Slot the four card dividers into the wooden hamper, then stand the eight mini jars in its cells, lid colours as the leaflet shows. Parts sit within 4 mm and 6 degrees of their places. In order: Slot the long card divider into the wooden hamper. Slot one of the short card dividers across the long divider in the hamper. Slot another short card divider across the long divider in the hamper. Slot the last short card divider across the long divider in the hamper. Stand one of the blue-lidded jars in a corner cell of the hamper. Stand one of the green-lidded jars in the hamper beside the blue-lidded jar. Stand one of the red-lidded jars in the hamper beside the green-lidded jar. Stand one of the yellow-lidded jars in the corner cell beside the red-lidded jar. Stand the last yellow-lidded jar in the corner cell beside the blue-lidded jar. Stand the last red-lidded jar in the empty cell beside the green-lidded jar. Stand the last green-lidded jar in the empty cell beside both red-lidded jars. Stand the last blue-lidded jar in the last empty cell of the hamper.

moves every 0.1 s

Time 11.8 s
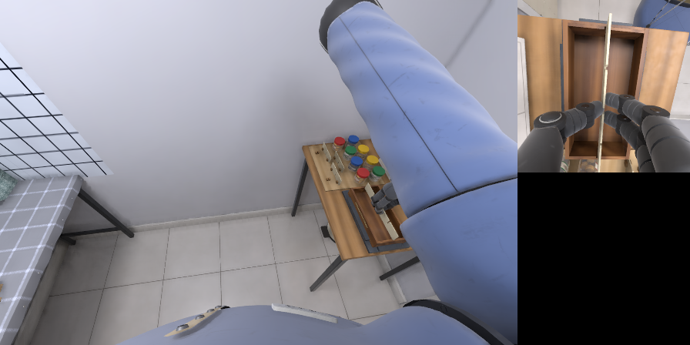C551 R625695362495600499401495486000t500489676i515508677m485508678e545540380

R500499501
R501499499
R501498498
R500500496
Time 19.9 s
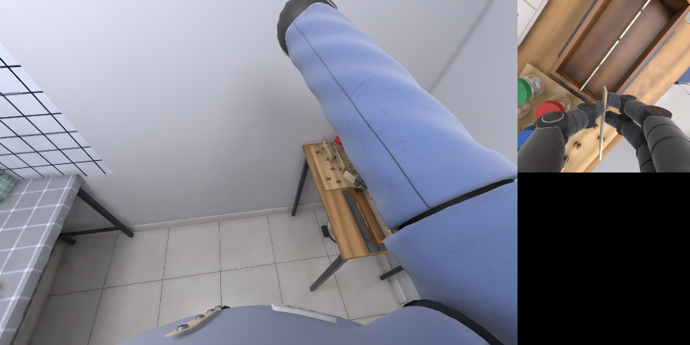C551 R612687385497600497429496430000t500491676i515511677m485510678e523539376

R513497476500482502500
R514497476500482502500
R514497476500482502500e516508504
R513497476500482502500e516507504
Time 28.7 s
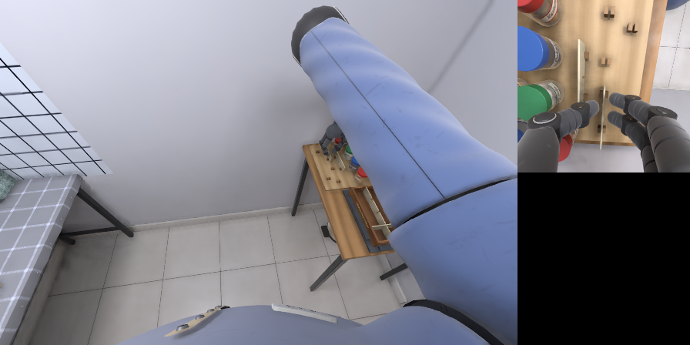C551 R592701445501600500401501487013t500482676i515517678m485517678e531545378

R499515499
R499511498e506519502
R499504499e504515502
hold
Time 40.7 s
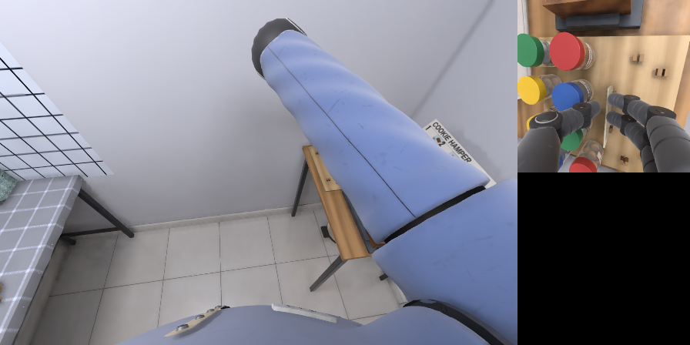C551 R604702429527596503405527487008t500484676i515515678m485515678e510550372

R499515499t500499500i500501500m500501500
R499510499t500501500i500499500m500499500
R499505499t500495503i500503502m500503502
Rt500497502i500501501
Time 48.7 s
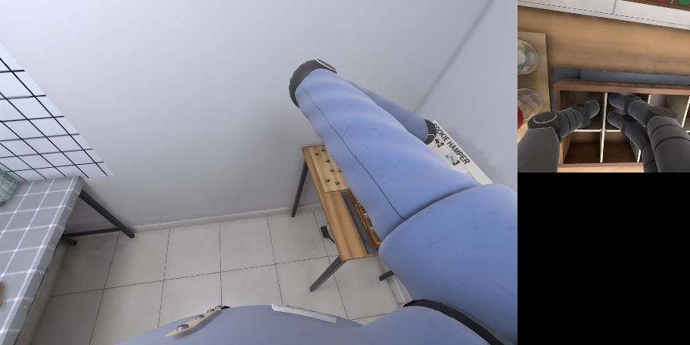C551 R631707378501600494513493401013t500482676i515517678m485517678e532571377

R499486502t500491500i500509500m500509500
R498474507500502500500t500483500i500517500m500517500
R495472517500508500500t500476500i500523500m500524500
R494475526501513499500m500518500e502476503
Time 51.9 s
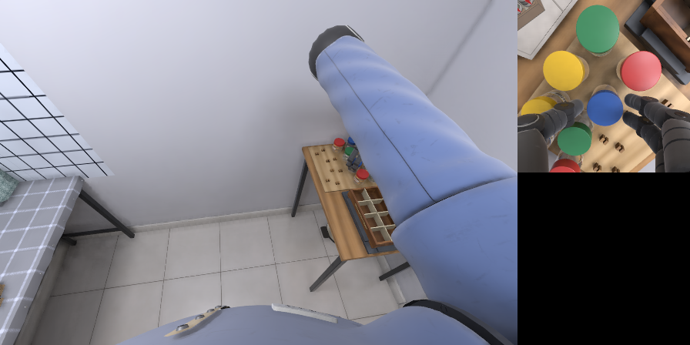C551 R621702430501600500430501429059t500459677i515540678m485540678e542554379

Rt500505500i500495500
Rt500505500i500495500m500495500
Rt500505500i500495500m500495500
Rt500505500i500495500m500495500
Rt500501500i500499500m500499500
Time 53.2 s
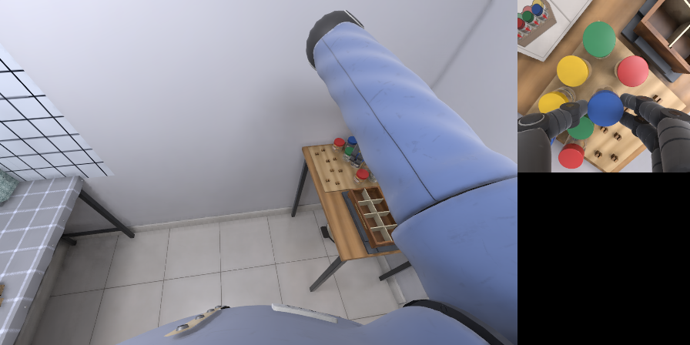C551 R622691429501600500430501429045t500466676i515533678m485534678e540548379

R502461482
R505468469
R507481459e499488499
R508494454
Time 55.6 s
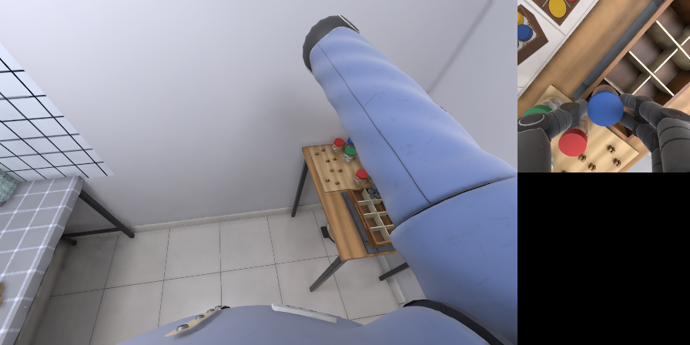C551 R630697386500600499430499428045t500466676i515533678m485534678e538550379

R499510498
R499506499
R499503499
hold
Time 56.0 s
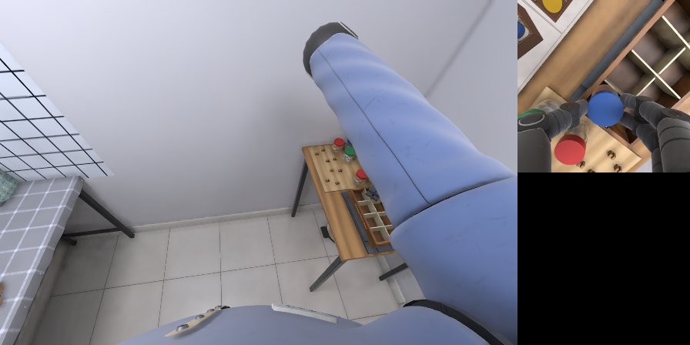C551 R630700386500600499430499428045t500466676i515533678m485534678e539553379

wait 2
Rt500511497i500490498m500490498
Rt500499500i500499500m500499500
Rt500498500i500501500m500501500
Rt500498500i500503500m500503500
Rt500497500i500504500m500504500
Rt500497500i500504500m500504500
Rm500502500
Rt500498500
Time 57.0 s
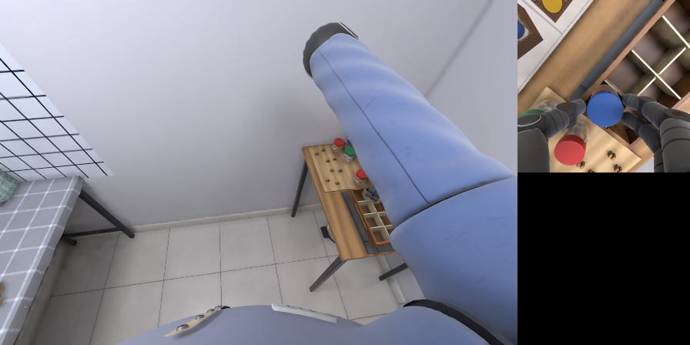C551 R630700386500600499430499428055t500461676i515538678m485539678e539553379

R499491500
R498480501
R496476511
R494483528
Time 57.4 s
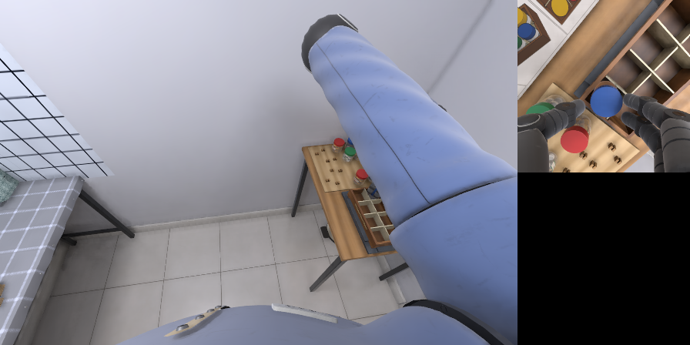C551 R630694388500600500430500428056t500460676i515539678m485539678e537548379

R492492541499499499500e502496500
R491498548500498499500e505498501
R490500550
R490501549501498500500
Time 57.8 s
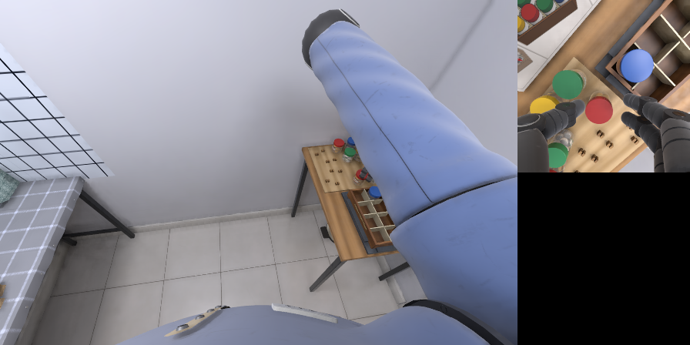C551 R626694409500600499431499427056t500460676i515539678m485539678e538548379

R490503547
R490500549501498500500
R490500548501498499500
R490501547501498499500
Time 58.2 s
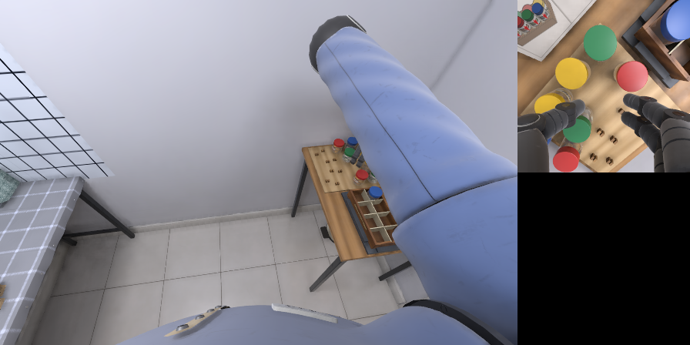C551 R622695431501600498434499425056t500460676i515539678m485539678e542550380

R491501543
R493500537
R495499525502499500500
R497499510
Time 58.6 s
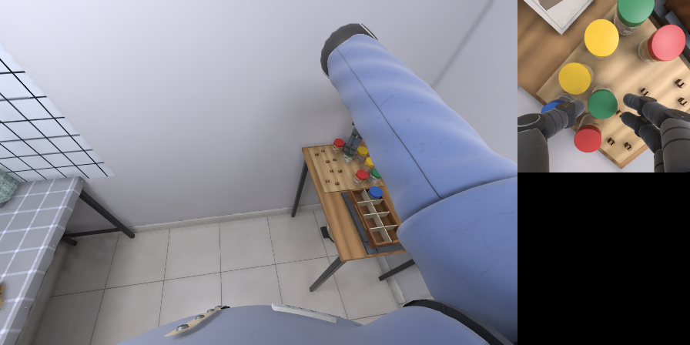C551 R619696448501600499435500424056t500460676i515539678m485539678e549554380

R498498500
hold
hold
hold
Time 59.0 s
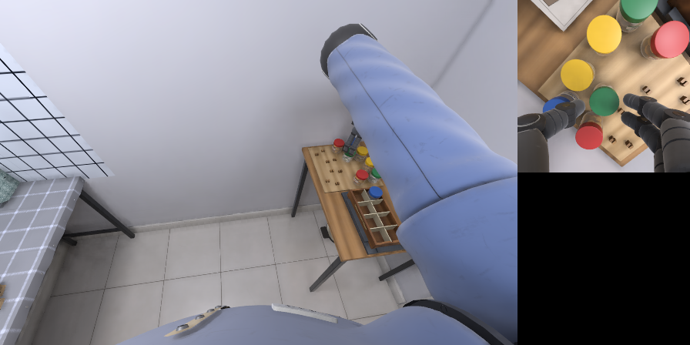C551 R619696448501600500435500424056t500460676i515539678m485539678e549554380

hold
R500499498
R499499498
hold
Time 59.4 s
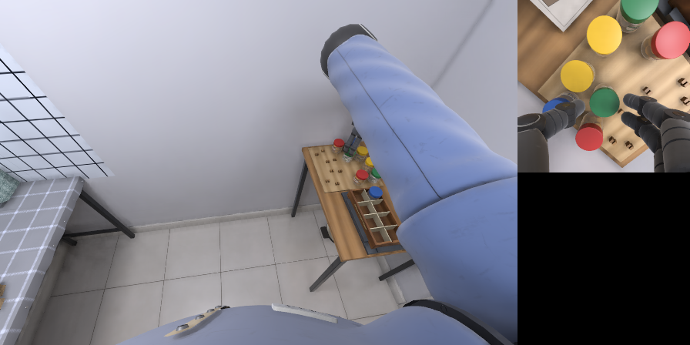C551 R619696448501600500435500424056t500460676i515539678m485539678e549554380

hold
hold
R499506499t500497501i500503500m500503500
R499515500
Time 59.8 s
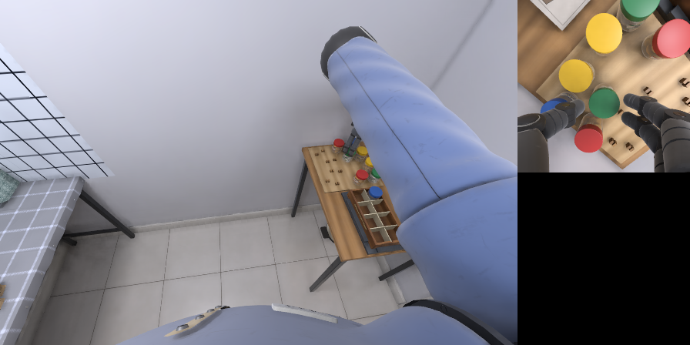C551 R619698448501600500435500424057t500460676i515539678m485539678e549555380

R499517500t500497500
R499512500
R499506498
hold
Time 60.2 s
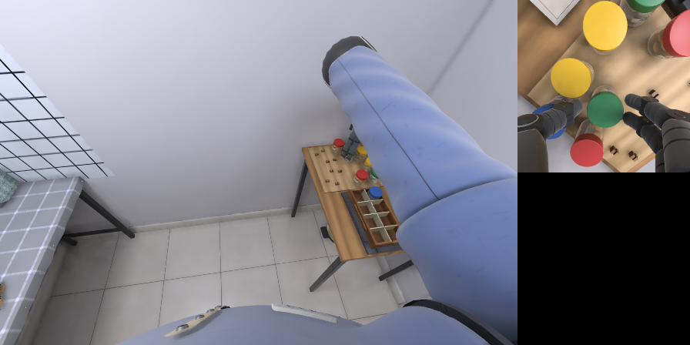C551 R619704448501600500435500424062t500457677i515541678m485541678e551560380

hold
hold
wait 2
Rt500505500i500495500m500495500
hold
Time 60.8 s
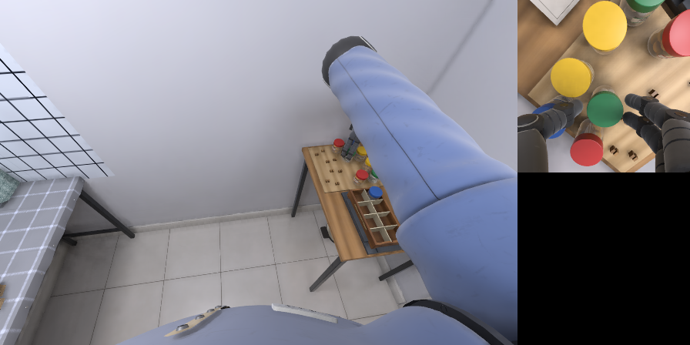C551 R619704448501600500435500424062t500457676i515541678m485541678e551560380

Rt500505500i500495500m500495500
Rt500505500i500495500m500495500
Rt500505500i500495500m500495500
Rt500505500i500495500m500495500
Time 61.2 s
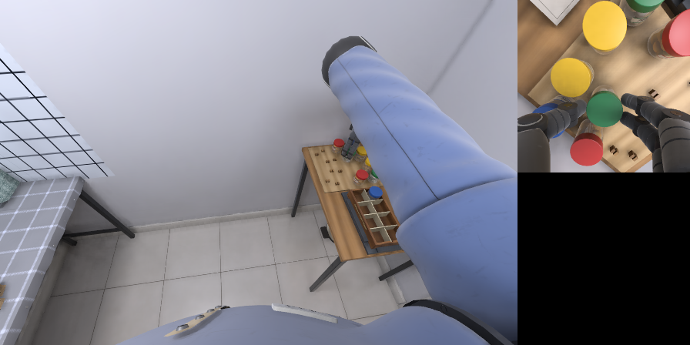C551 R619704448501600500435500424050t500463677i515535678m485536678e551559380

Rt500499500i500499500m500499500
Rt500508498i500494498m500493498
Rt500517495i500487496m500487496
Rt500524492i500483495m500482495
R499491499
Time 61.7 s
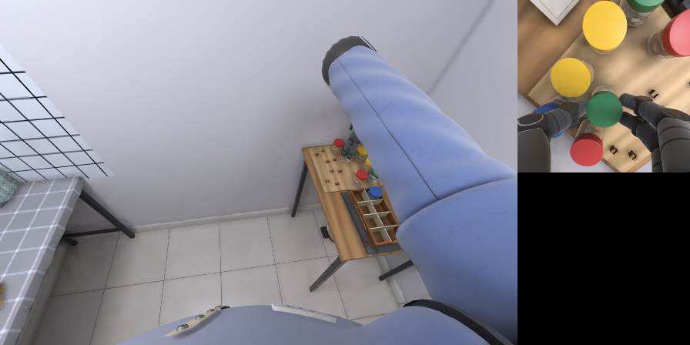C551 R619704448501600500435500424045t500465676i515532678m485533678e551560380

R499479499t500523493i500483496
R499468496500502500500
R499462491499505500500m500482496
R502465480500508500500
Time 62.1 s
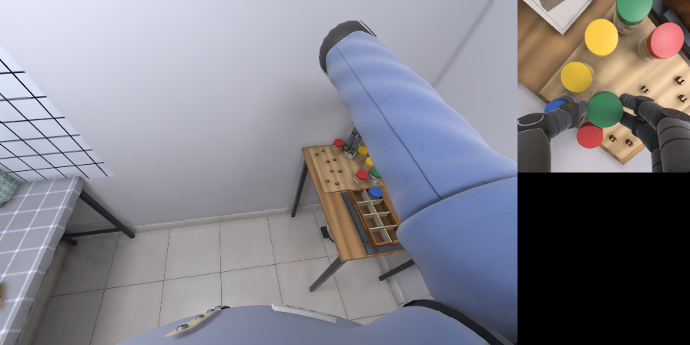C551 R619694447501600500433501426045t500466676i515532678m485533678e547550380

R505478464500510500500
R507488453499510500500
R507492451499511500500
R508494450499512500500e496490499
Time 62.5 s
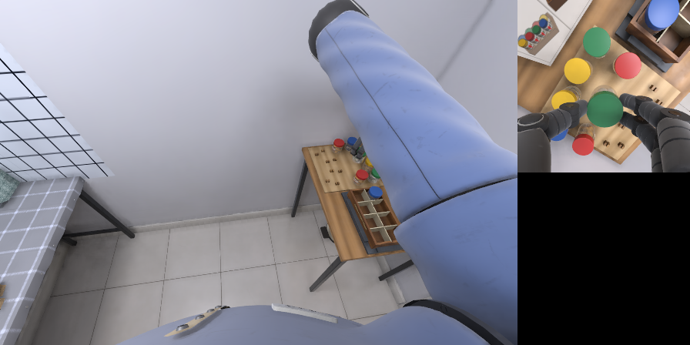C551 R622686429501600501421501438044t500466676i515532678m485533678e539542379

R507494450499512500500
R507493450499512500500
R507494450499512500500
R508494451499512500500
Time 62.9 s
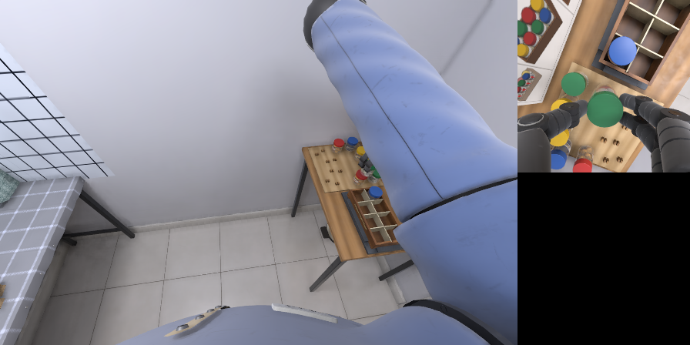C551 R626683407501600501411501454044t500466676i515532678m485534678e536537378

R508494451499512500500
R507494450499511501500e510494501
R507494449499511501500e512492501
R507496452499511500500
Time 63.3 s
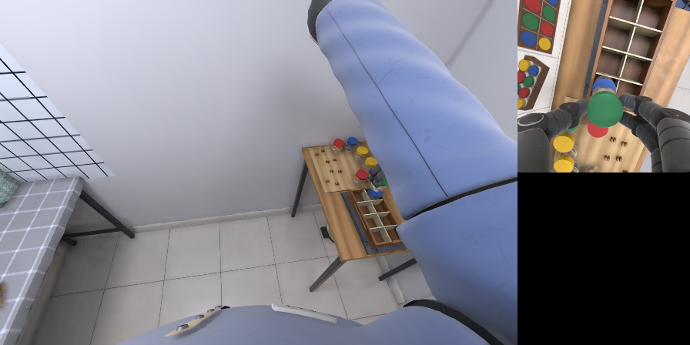C551 R630681385500600500404500470044t500466676i515532678m485534678e538533378

R506500456499509500500
R504508468500507500500
R502519482500506500500
R500518493499504500500
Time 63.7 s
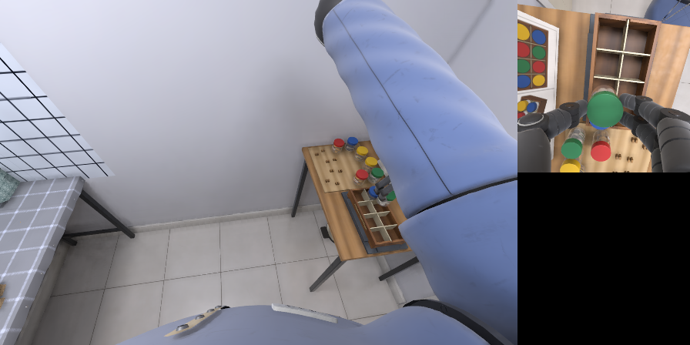C551 R632686371500600501402500482044t500466676i515532678m485534678e542536379

R500508498
hold
hold
R499497499500500500500
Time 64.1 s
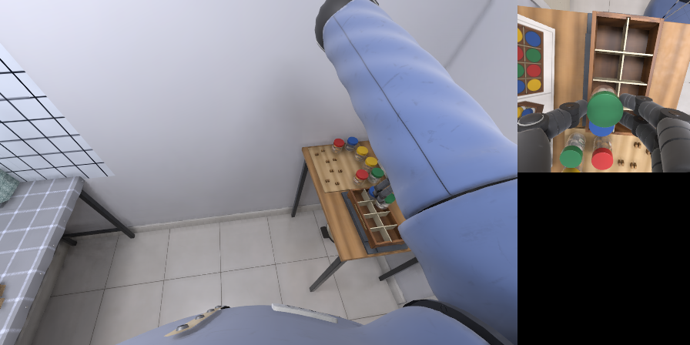C551 R632688370500600500401500484044t500466676i515532678m485534678e542538379

R499500498
R500504498
R500507498
R499508498
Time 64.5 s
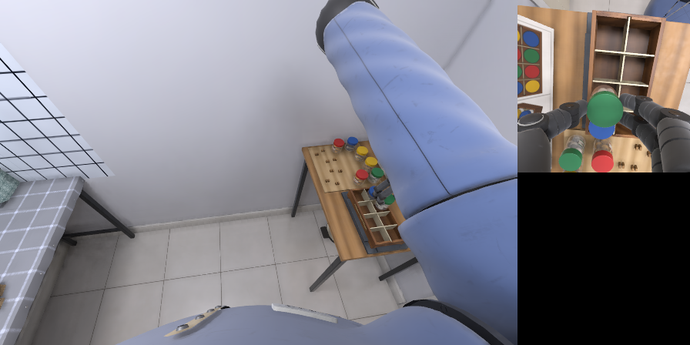C551 R633690370500600500401500484044t500466676i515532678m485534678e543540380

R499511498
R499514498
R498515499
R498514500501500500500
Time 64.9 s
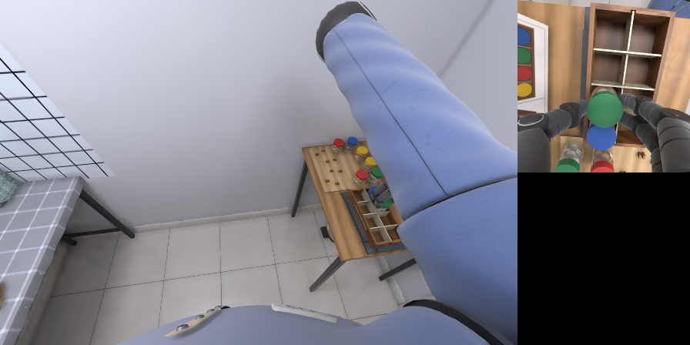C551 R633696370500600499401500484044t500466676i515532678m485534678e544545380

R499511499
R499506498
R499502499
hold
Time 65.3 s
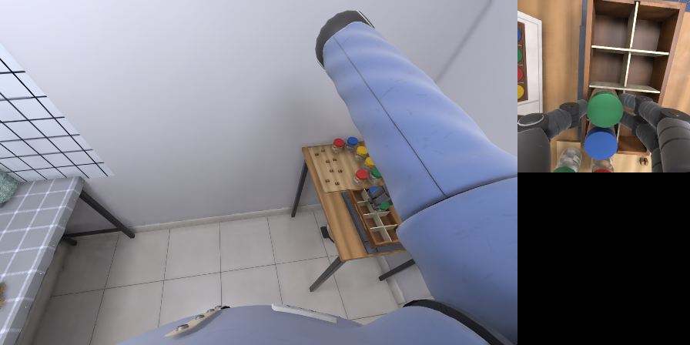C551 R632701370500600500401500484044t500466676i515532678m485534678e545548380

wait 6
Rt500511498i500491498m500490498
Rt500501500i500499500m500499500
Rt500499500i500502500m500502500
Rt500498500i500503500m500503500
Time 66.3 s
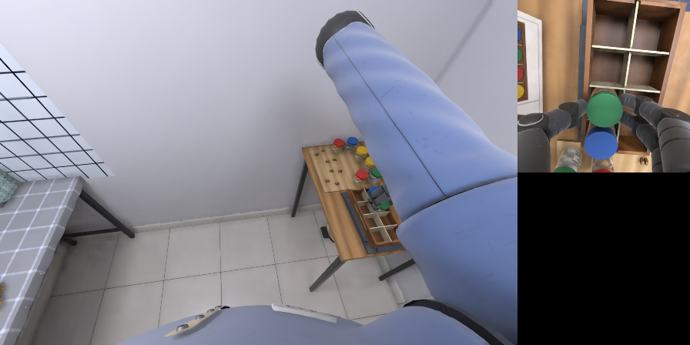C551 R632701370500600500401500484048t500464676i515534678m485535678e545548380

Rt500497500i500504500m500504500
Rt500497500
hold
Ri500502500
Rt500499500i500502500
Rt500499500
